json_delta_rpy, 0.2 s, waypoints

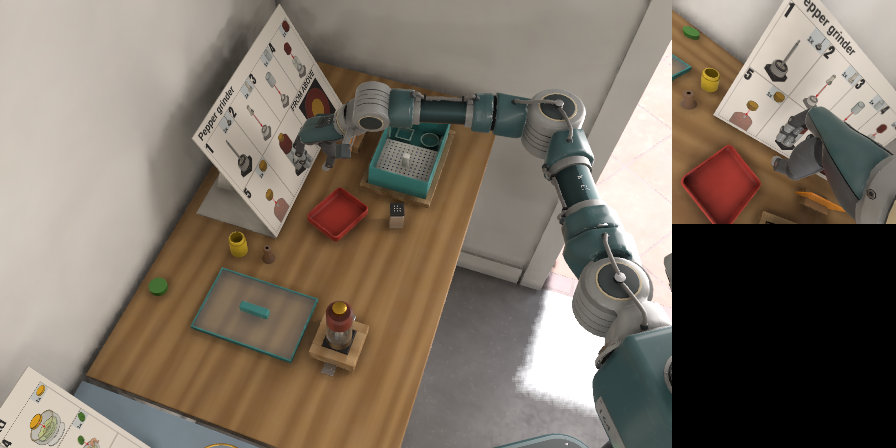R 400 -688 121, 2 -1 -100, 82 -57 2, 24, tips 15 27 125, 23 65 125, 7 68 125, -10 40 66, -21 39 59. Base. Camera 570 196 1205, -13 -55 -82, -97 23 0

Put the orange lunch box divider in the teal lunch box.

{"arm": {"position": {"x": -42.8, "y": -49.9, "z": -3.0}, "rotation": {"roll": 0.0, "pitch": 0.0, "yaw": -0.1}, "grip": 0.20, "thumb": {"thumb_x": 1.0, "thumb_y": 6.0, "thumb_z": -1.0}, "index": {"index_x": 0.0, "index_y": -2.0, "index_z": 0.0}, "middle": {"middle_x": 0.0, "middle_y": -3.0, "middle_z": -1.0}, "ring": {"ring_x": 0.0, "ring_y": 0.2, "ring_z": -0.4}, "little": {"little_x": 0.5, "little_y": -0.7, "little_z": -0.7}}, "base": {"forward": -0.1, "left": 0.0, "turn_left": 0.0}}
